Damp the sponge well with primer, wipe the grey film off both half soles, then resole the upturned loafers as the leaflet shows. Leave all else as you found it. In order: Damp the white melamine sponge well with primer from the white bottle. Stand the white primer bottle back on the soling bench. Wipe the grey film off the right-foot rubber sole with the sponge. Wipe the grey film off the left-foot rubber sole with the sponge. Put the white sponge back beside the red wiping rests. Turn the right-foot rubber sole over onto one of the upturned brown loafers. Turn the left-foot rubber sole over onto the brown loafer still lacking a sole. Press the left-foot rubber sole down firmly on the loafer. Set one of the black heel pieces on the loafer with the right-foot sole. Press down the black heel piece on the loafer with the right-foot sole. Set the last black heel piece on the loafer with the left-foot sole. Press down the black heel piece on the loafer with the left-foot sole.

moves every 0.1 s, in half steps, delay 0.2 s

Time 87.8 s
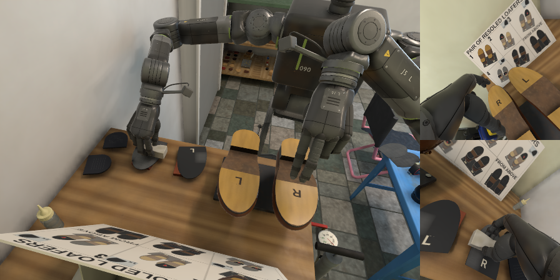C544 R460635378500600500472500404018t514528625i524561626m507561625r491541565l479539558e463588480 L548586334500600500535500594096t515512623i523394624m506394625r490460566l479461560e624578349

R446504524
R446504524
R478502514
R511502506
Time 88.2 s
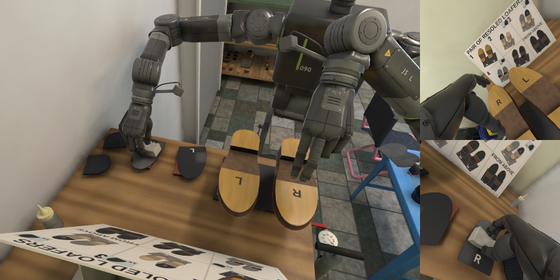C544 R450635382500600499472500404018t517529625i524562626m507561625r491541565l479539558e463585483 L548586334500600500535500594096t515512623i523394624m506394625r490460566l479461560e624578349

R528504502
R530504500
R510504505501500499500
R489502512
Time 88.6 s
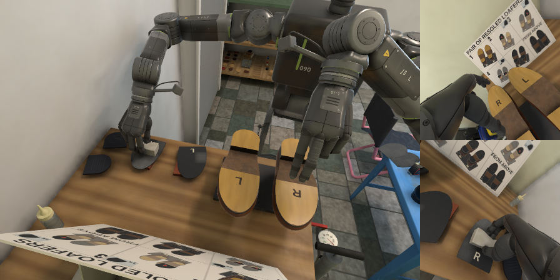C544 R454635382499600500472499404017t513529625i524562626m507561626r491541565l479539558e463584484 L547586334500600500535500594096t515512623i523394624m506394625r490460566l479461560e624578349

R475502517
R472500517
R485490513
R508482509
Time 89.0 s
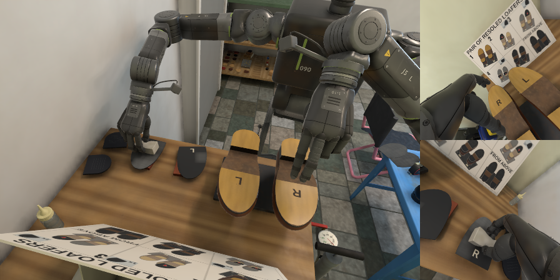C544 R450635384500600500472500404018t516529625i524562626m507561626r491541565l479539558e463582485 L548586334500600500535500594096t515512623i523394624m506394625r490460566l479461560e624578349

R548486511
R576496513
R565508509
R529514506
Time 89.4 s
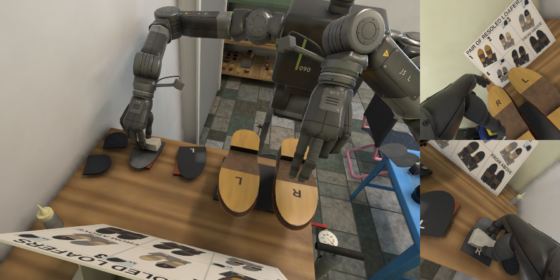C544 R460634386500600500472500404018t515528625i524562626m507561626r491541565l479539558e464579488 L547586334500600500535500594096t515512623i523394624m506394625r490460566l479461560e624578349

R500512506
R481506509
R474504510
R474502510
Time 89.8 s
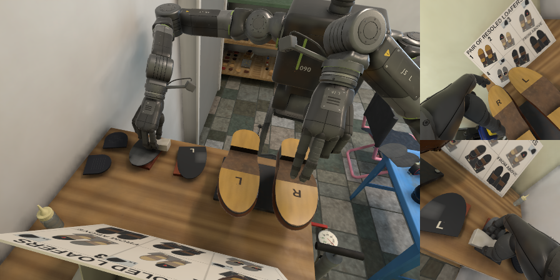C544 R460635387500600500472500404018t515528625i524562626m507561625r491541565l479539558e464578489 L548586334500600500535500594096t515512623i523394624m506394625r490460566l479461560e624578349

R493502504
R511502498
R523502493
R525502492
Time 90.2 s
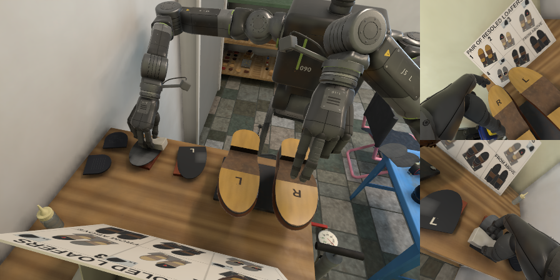C544 R458635387500600500472500404018t515528625i524562626m507560625r491541565l479539558e464578489 L547586334500600500535500594096t515512623i523394624m506394625r490460566l479461560e624578349

R508502491
R488502489
R476500492
R474500491
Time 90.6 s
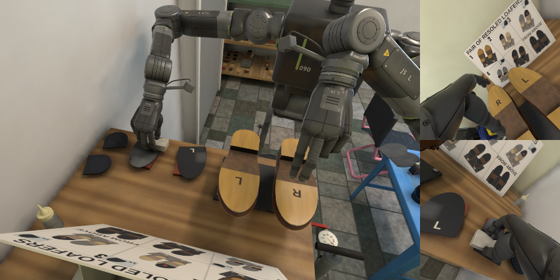C544 R459635386500600500472500404018t514527625i524561625m507560625r491541565l479539558e464580487 L548586334500600500535500594096t515512623i523394624m506394625r490460566l479461560e624578349

R488502487
R509502484
R521502481
R521502481
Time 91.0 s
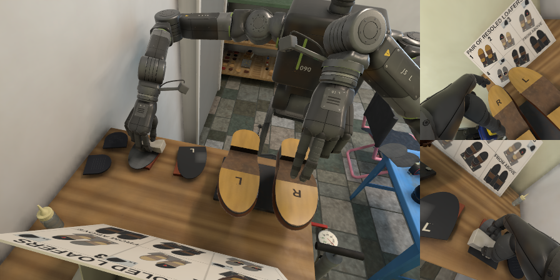C544 R458635383500600501472501404019t514526626i524560625m507559625r491541565l479539558e463583485 L547586335500600500535500594096t515512623i523394624m506394625r490460566l479461560e624578349

R508502488
R492502497
R483502502
R480500502
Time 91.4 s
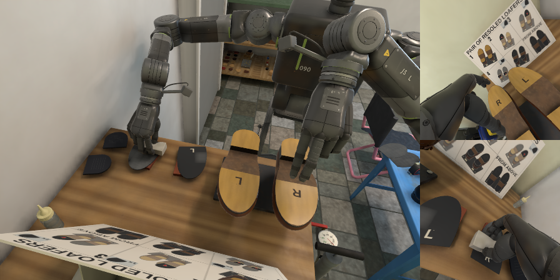C544 R458635381500600500472500404019t514526626i524560625m507560625r491541565l479539558e463586483 L548586334500600500535500594096t515512623i523394624m506394625r490460566l479461560e624578349

R483488493
R491476481
R494476454
R497482433
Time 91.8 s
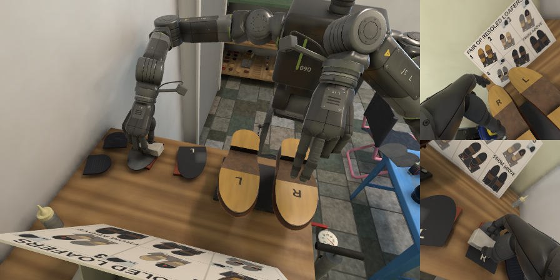C544 R455633379500600500472501404018t515527626i524561626m507560625r491541565l479539558e463587481 L547586334500600500535500594096t515512623i523394624m506394625r490460566l479461560e624578349

R500490452
hold
hold
R503496503
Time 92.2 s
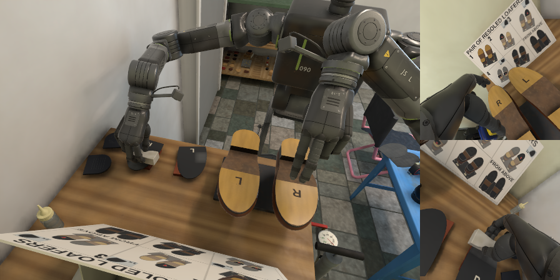C544 R454631370500600501472501404018t514528626i524561626m507560625r491541565l479539558e464594471 L548586334500600500535500594096t515512623i523394624m506394625r490460566l479461560e624578349

hold
hold
hold
hold
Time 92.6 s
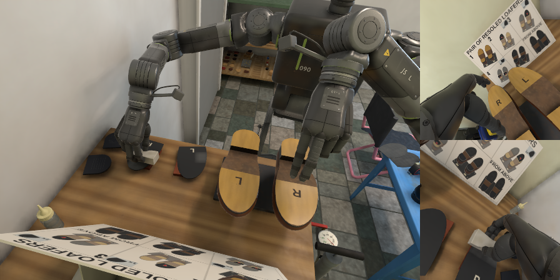C544 R454631370500600500472500404018t514528626i524561626m507560625r491541565l479539558e464594471 L547586334500600500535500594096t515512623i523394624m506394625r490460566l479461560e624578349

R487504501499506501500
R476514500499510501500
R482518500
R494518500500504500500
